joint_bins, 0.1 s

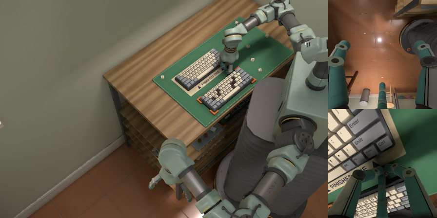R joints 61 67 -77 125 -139 103 24, 367 -327 21, 0 0 -100, -100 -1 0, 8, tips 0 -6 145, 13 6 146, -14 7 146. L joints 119 74 -104 107 -123 126 -101, 403 433 245, 0 0 -100, 0 -100 0, 142, tips 0 82 147, 71 -41 147, -71 -41 147. Torso joints 342. Base. Camera 257 825 1386, 21 -50 -84, -94 -34 -4

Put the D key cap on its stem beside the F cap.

128 128 128 128 128 128 128 0 128 127 128 131 129 129 125 129 129 128 128 128 128 128 128 128 255 128 128 128 128 128 128 128 128 128 128 128 128 128
